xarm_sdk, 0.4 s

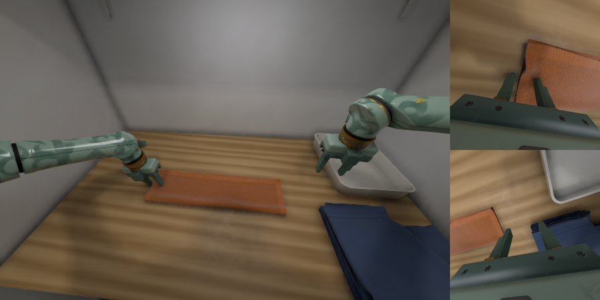R 540 -289 934, 9 0 -100, -10 -99 -1, 55. L 547 309 797, 9 -16 -98, -5 -99 15, 39. Base. Head 5 41. Camera 179 7 1309, 75 6 -66, 8 -100 0
right.set_servo_cartesian([539.7, -289.0, 934.1, -179.7, -5.2, -6.0])
right.set_gripper_position(426)
left.set_servo_cartesian([546.6, 308.7, 797.2, 171.1, -5.3, -1.9])
left.set_gripper_position(304)
base.move(0.0, 0.0, 0.0)
head.move(4.5, 41.3)

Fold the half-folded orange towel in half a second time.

right.set_servo_cartesian([540.2, -289.5, 933.7, -179.6, -5.2, -6.0])
left.set_servo_cartesian([546.0, 302.2, 795.5, 170.4, -4.8, -2.3])
left.set_gripper_position(237)
